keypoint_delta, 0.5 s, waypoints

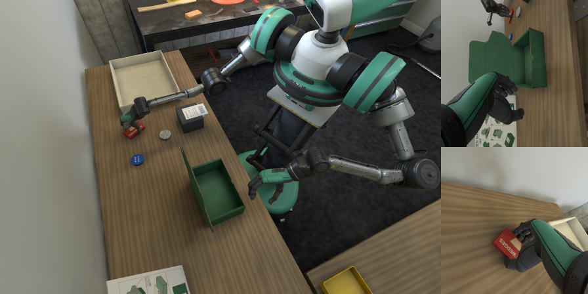R -413 851 675, 0 100 1, -92 -1 38, 52, tips 15 12 124, 21 82 126, 4 78 125, -12 75 122, -27 76 109. L 162 698 272, -23 82 -53, 91 -2 -42, 44, tips 15 -18 124, 21 -76 125, 4 -76 125, -13 -77 121, -27 -79 109. Base. Camera 867, 2 83 56, 100 -3 0

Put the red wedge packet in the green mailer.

R500457500484499506515499494t501515498i499489499m500492499r500498499l500499500 L500500500504500498496500502t500500500i500500500m500501500r500500500l500500500 B500500500
